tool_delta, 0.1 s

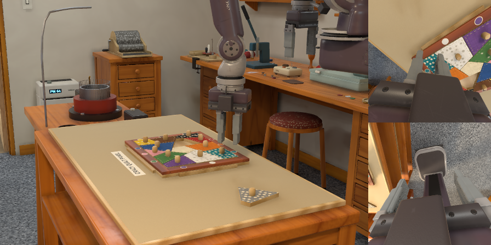R 352 178 1512, 0 100 0, 77 0 64, 94. L 111 350 1177, 0 100 1, -93 0 36, 28. Base. Camera 1281, 0 26 97, 100 0 0

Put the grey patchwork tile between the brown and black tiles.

R500499500 L547473501500501500500 B500500500
